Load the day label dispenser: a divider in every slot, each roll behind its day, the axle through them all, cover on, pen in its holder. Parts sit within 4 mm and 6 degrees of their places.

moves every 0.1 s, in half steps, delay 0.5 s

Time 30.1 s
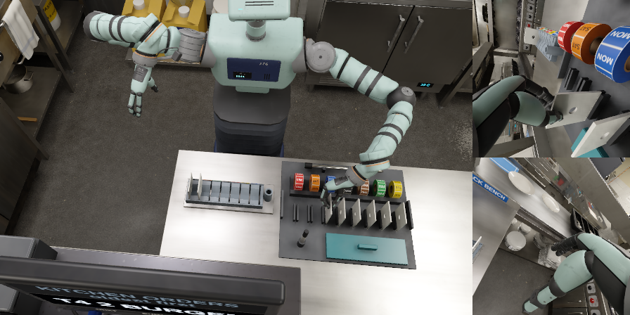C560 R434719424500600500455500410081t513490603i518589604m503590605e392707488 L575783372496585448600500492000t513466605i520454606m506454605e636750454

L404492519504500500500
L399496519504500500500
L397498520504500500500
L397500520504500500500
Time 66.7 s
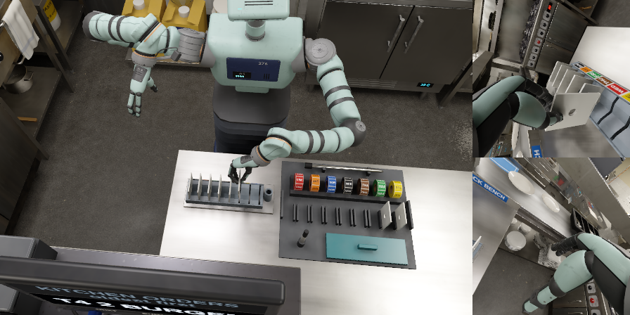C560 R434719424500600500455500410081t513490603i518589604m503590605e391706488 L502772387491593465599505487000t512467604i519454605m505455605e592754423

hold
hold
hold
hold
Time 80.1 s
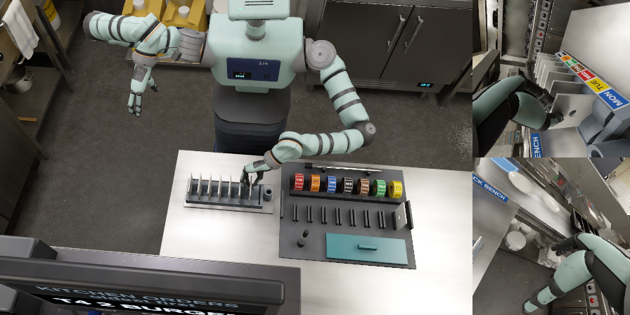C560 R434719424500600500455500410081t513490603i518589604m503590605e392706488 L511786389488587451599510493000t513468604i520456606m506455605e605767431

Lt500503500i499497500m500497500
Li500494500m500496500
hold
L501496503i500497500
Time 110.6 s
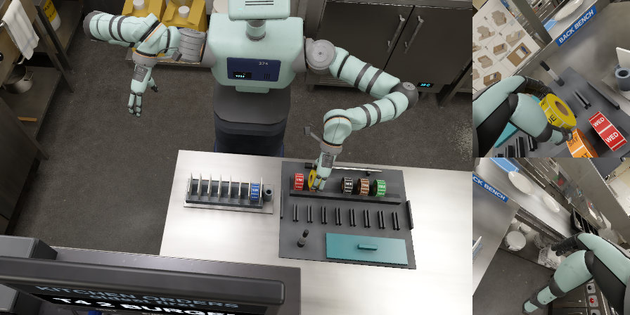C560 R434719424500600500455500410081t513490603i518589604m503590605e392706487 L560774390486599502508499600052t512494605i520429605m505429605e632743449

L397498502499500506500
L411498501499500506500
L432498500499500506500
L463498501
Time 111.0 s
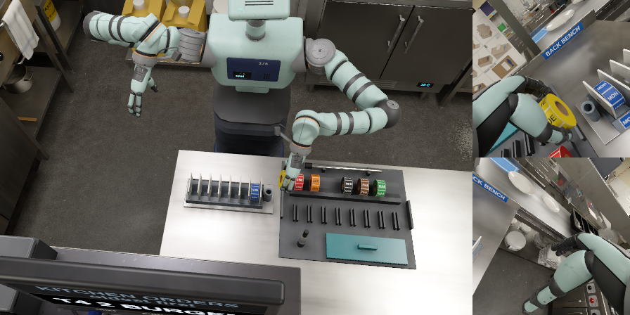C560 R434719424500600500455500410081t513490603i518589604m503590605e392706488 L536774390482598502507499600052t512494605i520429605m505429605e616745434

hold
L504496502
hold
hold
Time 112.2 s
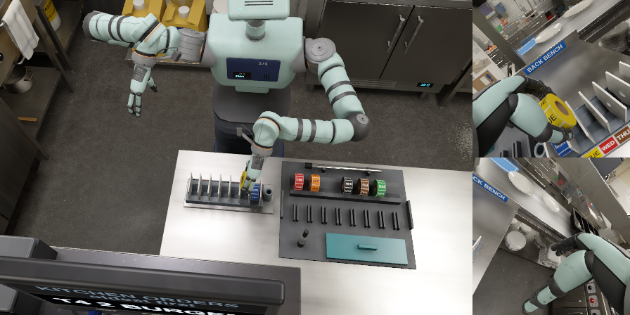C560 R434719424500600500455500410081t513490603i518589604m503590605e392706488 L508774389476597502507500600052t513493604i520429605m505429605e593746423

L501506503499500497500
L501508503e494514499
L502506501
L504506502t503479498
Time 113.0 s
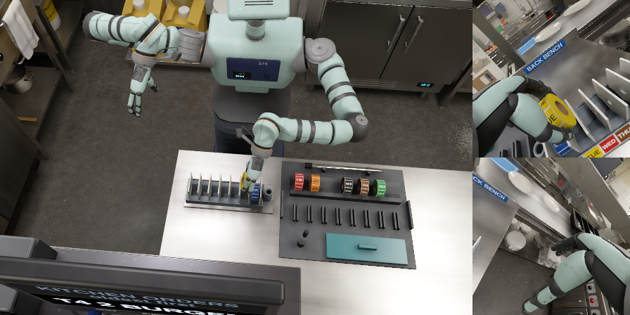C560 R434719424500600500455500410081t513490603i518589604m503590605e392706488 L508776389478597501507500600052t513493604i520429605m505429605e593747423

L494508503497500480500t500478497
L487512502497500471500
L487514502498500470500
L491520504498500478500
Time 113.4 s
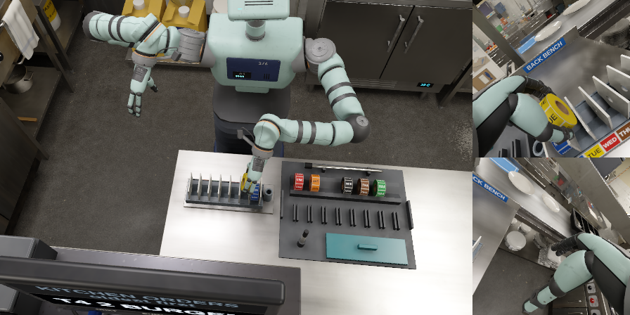C560 R434719424500600500455500410081t513490603i518589604m503590605e392706488 L509778389478598502507500600052t514494605i520429605m505429605e594748423

L496526503
L501536503
L504546502500500500500
L504542502
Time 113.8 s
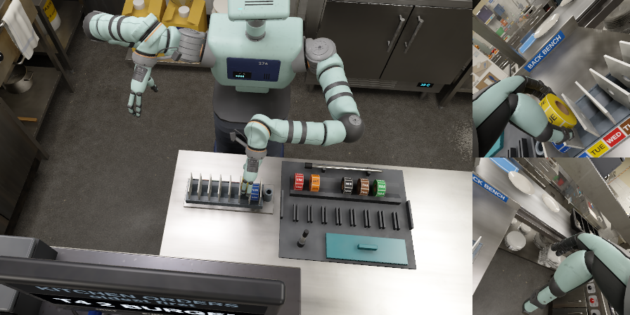C560 R434719424500600500455500410081t513490603i518589604m503590605e392706488 L508781389494600500507500600052t514494605i520429605m505429605e588745422

L501530503
L501516503
hold
hold
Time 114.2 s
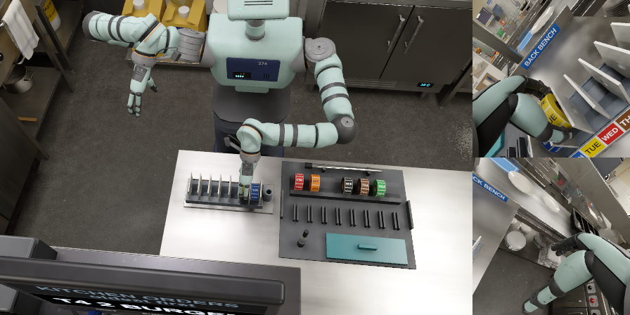C560 R434719424500600500455500410081t513490603i518589604m503590605e392706488 L507788389501600500507500600052t514493605i520429605m505429605e583747421

hold
Lt500484499i499508500m500508499
Lt500495500i500503500m500503500
Lt500501500i500499500m500499500
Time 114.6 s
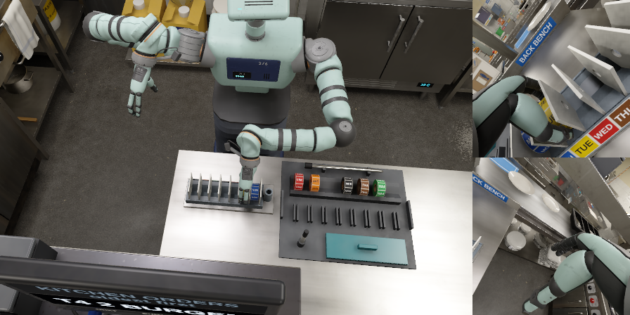C560 R434719424500600500455500410081t513490603i518589604m503590605e392706488 L507794389502600500507500600051t514493605i520429605m505429605e583751421

Lt500501500i500499500m500499500
Lt500501500i500498500m500498500
Lt500502500i500498500m500498500
Lt500505500i500494500m500495500
Lt500506500i500493500m500494500
Lt499504500i500495500
Li500499500
L503492504
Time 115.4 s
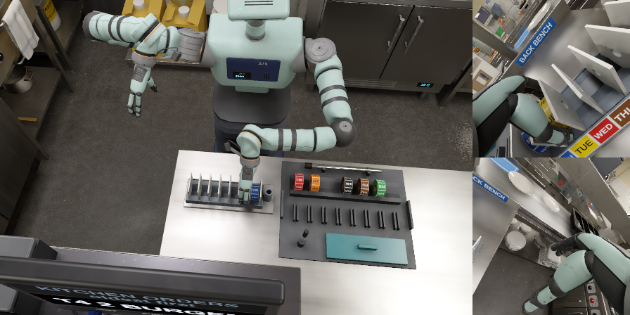C560 R434719424500600500455500410081t513490603i518589604m503590605e392706488 L507794389501600500507500600057t514496605i520427605m505427605e583752421

L503468504
L504442502
L505428503
L513430505
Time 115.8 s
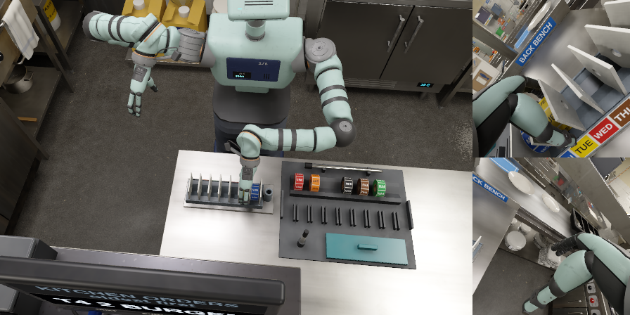C560 R434719424500600500455500410081t513490603i518589604m503590605e392706488 L507794389501600500507500600068t513501605i520420605m506421605e583752421

L540454510
L568480513
L586494516
L595498521502500501500e591510528
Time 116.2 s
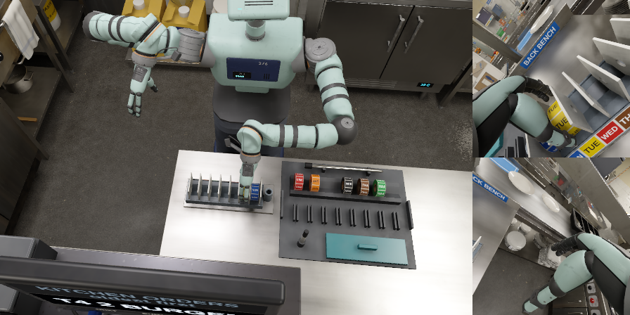C560 R434719424500600500455500410081t513490603i518589604m503590605e392706488 L507786389501600500508500600068t513501605i520421605m506421605e583747421

L599498523
L599500523502500501500
L597506522
L593516520
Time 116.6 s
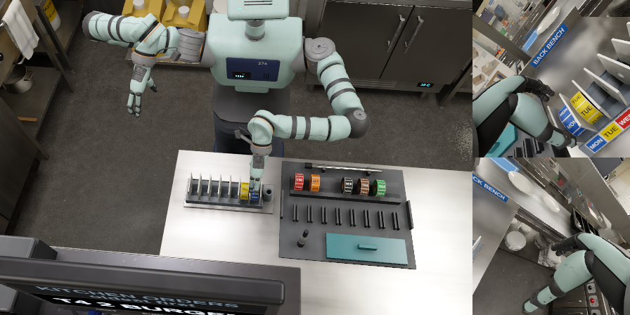C560 R434719424500600500455500410081t513490603i518589604m503590605e392706488 L517778391501600499508501600068t513501605i520421605m506421605e591741423

L577522516
L555524511
L528516506
L509504505
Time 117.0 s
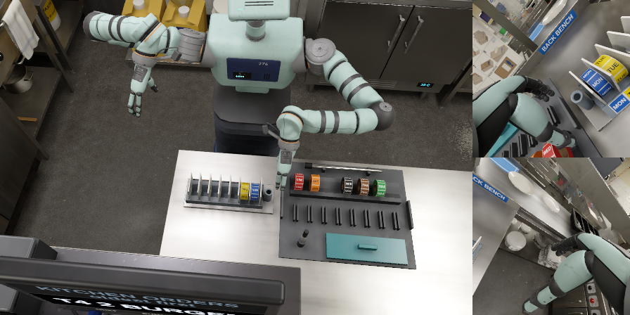C560 R434719424500600500455500410081t513490603i518589604m503590605e392707488 L538779396500600500508500600068t513501605i520421605m506421605e611742431

hold
L499496502
hold
hold
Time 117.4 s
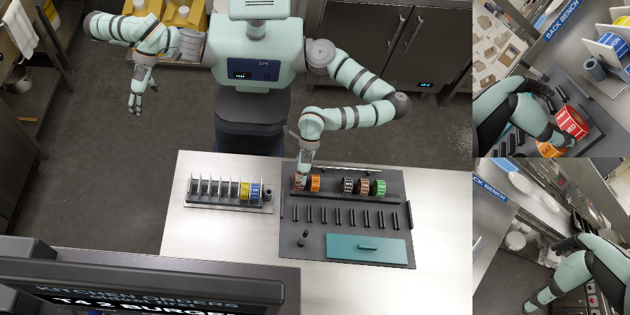C560 R434719424500600500455500410081t513490603i518589604m503590605e392707488 L553784399500600500508500600068t513501605i520421605m506421605e626744442

L501520503
L501542503t500498500i500503500m500503500
L501550503t500497500i500501500m500502500
L501544503t500490501i499505501m500505500
L501526503t500499500i500501500m500501500
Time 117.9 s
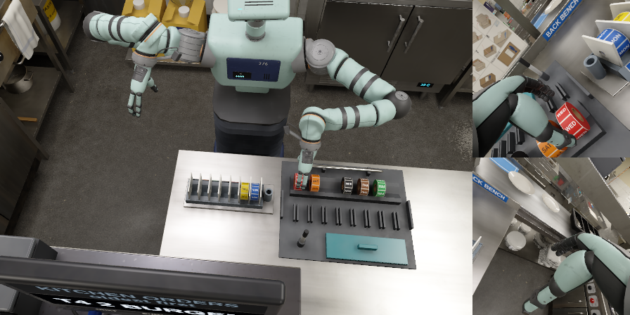C560 R434719424500600500455500410081t513490603i518589604m503590605e392707487 L553784399500600500508500600068t513501605i520421605m506421605e627744443

Lt500493500i500504500m500504500
Lt500502499i500499499m500499500
Lt500501500i500501500m500502500
Li500504500m500505500
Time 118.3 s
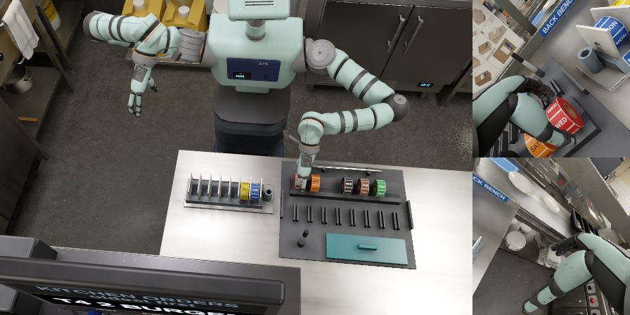C560 R434719424500600500455500410081t513490603i518589604m503590605e392707487 L553790399500600500508500600066t513500605i520422605m505422605e627748444

Lt500501500i500505500m500505500
Lt500501500i500504500m500505500
Li500499500m500501500
Lt500493500i500503500m500503499
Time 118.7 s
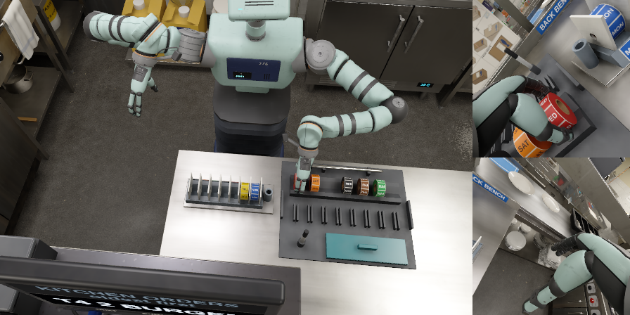C560 R434719424500600500455500410081t513490603i518589604m503590605e392707487 L554795399500600500508500600057t513495605i520425605m505425605e627751444

Lt501484500i499507500m500507499
Lt501479498i499510499m500510498
hold
Lt501479498i499511499m500512498
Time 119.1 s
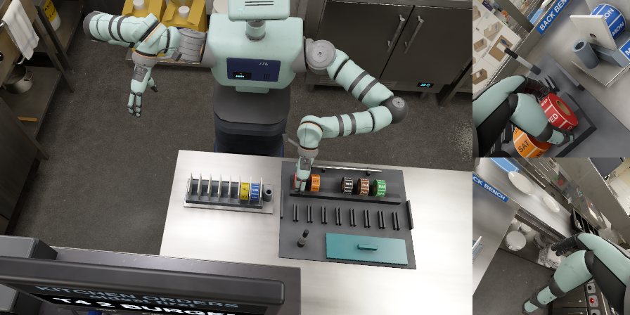C560 R434719424500600500455500410081t513490603i518589604m503590605e392707487 L553795399500600500508500600056t513497605i520428605m505428605e627751444

Lt501480498
hold
hold
L499466502
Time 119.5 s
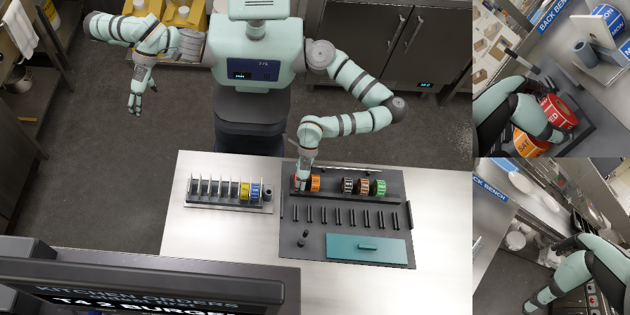C560 R434719424500600500455500410081t513490603i518589604m503590605e392707487 L553795399500600500508500600052t513494605i520430605m505430605e627751444

L499434502
L496412500499500502500
L485406499
L457426495502500505500
L429458489502500510500
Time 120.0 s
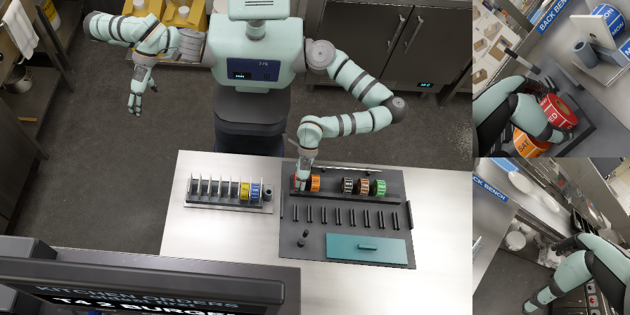C560 R434719424500600500455500410081t513490603i518589604m503590605e392707487 L553795399500600501508499600051t513494605i520430605m506430605e627751444

L408482485501500512500
L399496485500500513500e424522446
L397500486500500513500
L397500486501500516500
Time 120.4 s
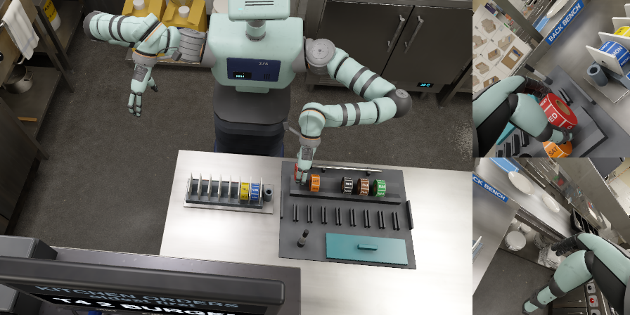C560 R434719424500600500455500410081t513490603i518589604m503590605e392707487 L552778399499600500507500600051t513494605i520430605m506430605e626741442

L397500486501500516500
L398502487499500515500t499480498i500510499m499511498
L414502488500500513500
L430500490499500511500
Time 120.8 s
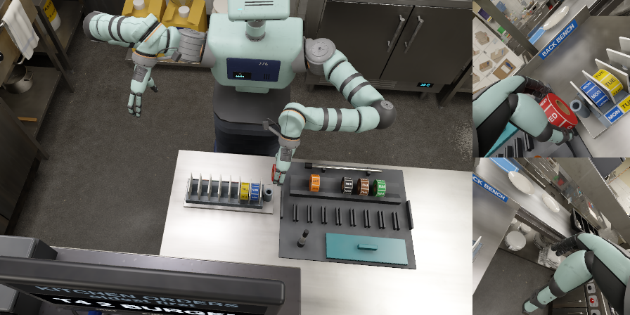C560 R434719424500600500455500410081t513490603i518589604m503590605e392707487 L530774395490599501507499600051t513494605i520430605m506430605e612740431

L462498496
hold
hold
Lt502480498
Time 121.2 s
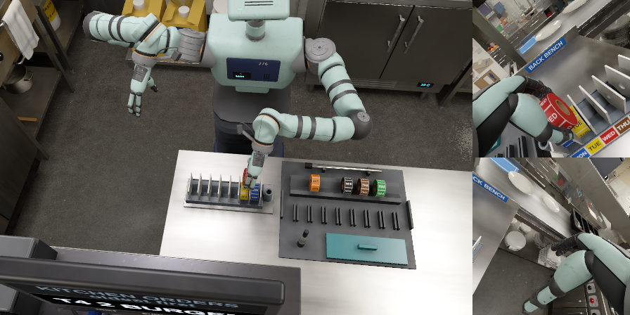C560 R434719424500600500455500410081t513490603i518589604m503590605e392707488 L507774391480598502507499600051t512494605i520430605m505430605e593743423

hold
hold
L502502501
L503508499499500502500
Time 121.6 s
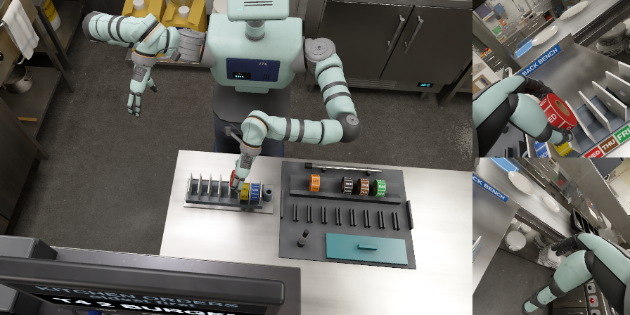C560 R434719424500600500455500410081t513490603i518589604m503590605e392707488 L499774390477597502507500600051t511494605i520430605m505430605e585745421

L504508500
L504506502
L505504503
L507504504
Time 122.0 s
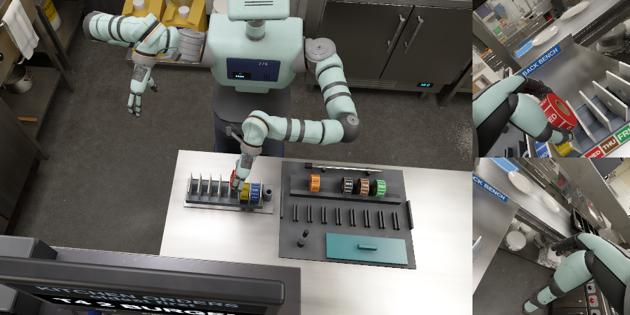C560 R434719424500600500455500410081t513490603i518589604m503590605e392707488 L500774390477597502507500600051t512494605i520430605m505430605e585745421

L508502502
L506500501501498498500
L502502501498498490500
L494508503498500478500
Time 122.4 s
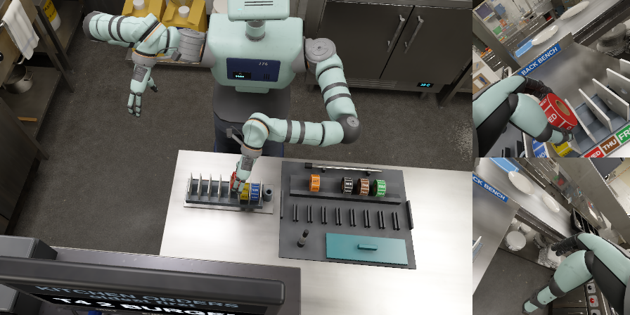C560 R434719424500600500455500410081t513490603i518589604m503590605e392707488 L500777389476597501507500600051t512494605i520430605m505430605e586747421

L489512503499500472500
L486514504498500470500
L489518503498500478500
L496524503
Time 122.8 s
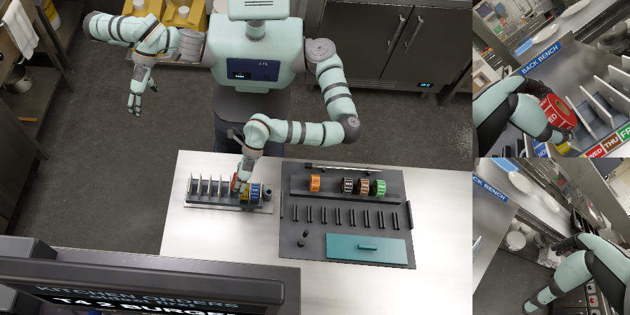C560 R434719424500600500455500410081t513490603i518589604m503590605e392707488 L501778389478597501507500600051t512494605i520430605m505430605e587747421

L503538504
L504546502
L502540501
L502530501
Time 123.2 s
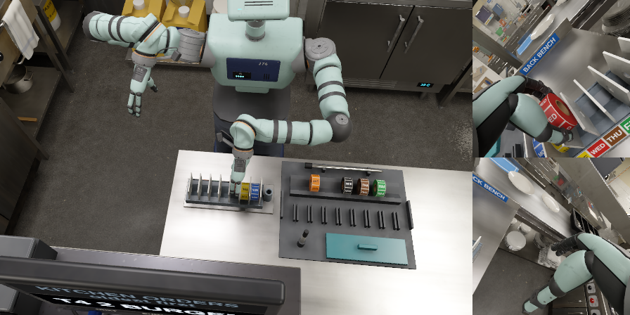C560 R434719424500600500455500410081t513490603i518589604m503590605e392707488 L499782389498600500507500600051t512494605i520430605m505430605e578743420

L501516503
hold
Lt503479498i499510499
hold
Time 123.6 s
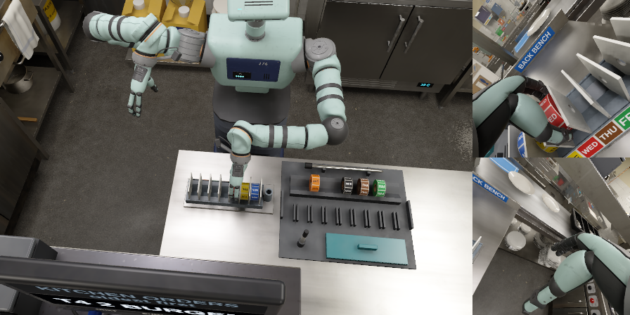C560 R434719424500600500455500410081t513490603i518589604m503590605e392706487 L499790389499600500507500600051t512494605i520430605m505430605e576747420

Lt502484499i499508500m500508499
Lt500495500i500503500m500503500
Lt499500500i500499500m500499500
Lt499501500m500499500
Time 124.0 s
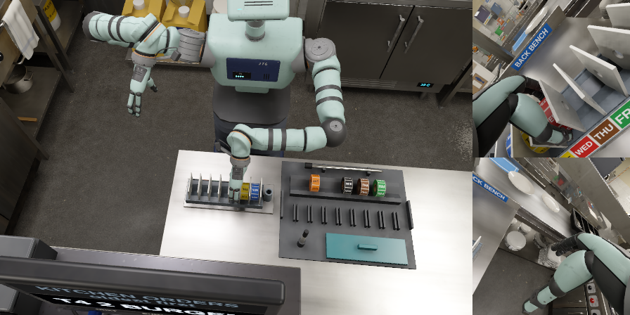C560 R434719424500600500455500410081t513490603i518589604m503590605e392707488 L498794389499600500507500600051t512494605i520430605m505430605e575750420

Lt499501500i500498500m500498500
Lt499502500i500498500m500498500
Lt499505500i500493500m500493500
Lt500506500i500493500m500493500
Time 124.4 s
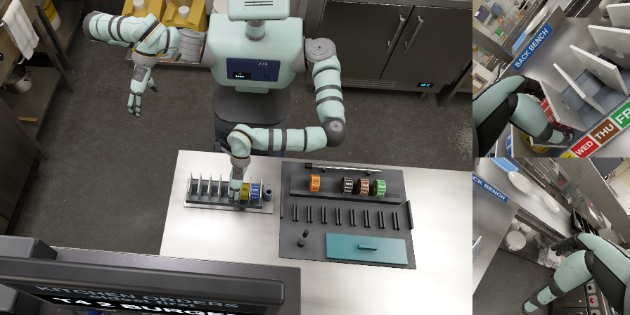C560 R434719424500600500455500410081t513490603i518589604m503590605e392707488 L499794389499600500507500600052t513495605i520430605m505430605e576750420

Lt500503500
Lt501500500
L504492502
L504466502
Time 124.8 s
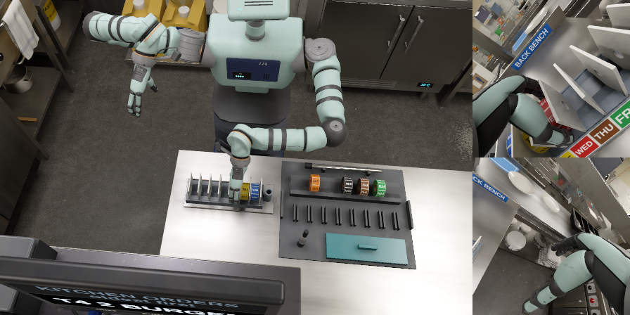C560 R434719424500600500455500410081t513490603i518589604m503590605e392707488 L498794389499600500507500600058t512498605i520427605m505427605e576750420

L504438502
L508428502e503464499
L519432503e513468500
L547456505
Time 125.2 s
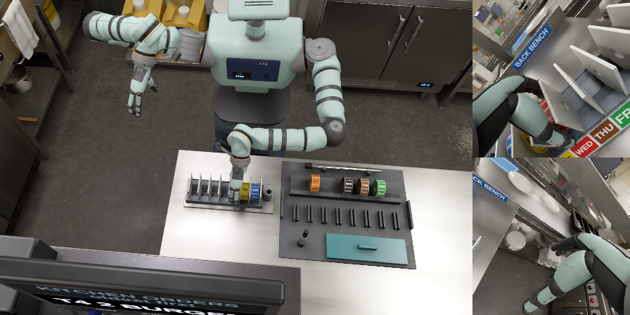C560 R434719424500600500455500410081t513490603i518589604m503590605e392707488 L499794389499600500507500600068t512501605i520421605m505421605e576750420

L579482505
L599494505
L605498506501500498500
L605500506
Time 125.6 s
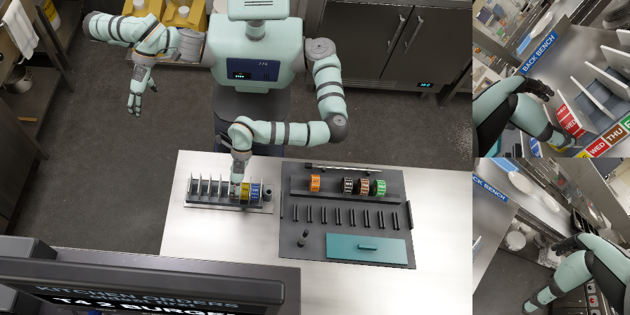C560 R434719424500600500455500410081t513490603i518589604m503590605e392707488 L500782389499600500507500600068t513501605i520421605m505421605e576744420

L605500506
L605498506e591510546
L605498506
L605500506
